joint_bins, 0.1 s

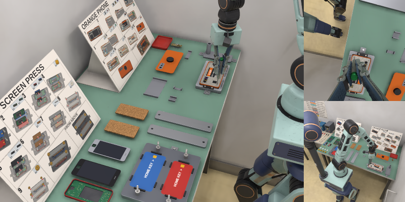R joints 27 18 -11 129 6 33 18, 323 -220 102, 0 0 -100, 88 48 0, 11. Torso joints 400. Base. Camera 177 984 933, 25 -72 -64, -94 -34 2

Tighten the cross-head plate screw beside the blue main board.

136 128 137 128 123 128 92 0 128 128 128 128
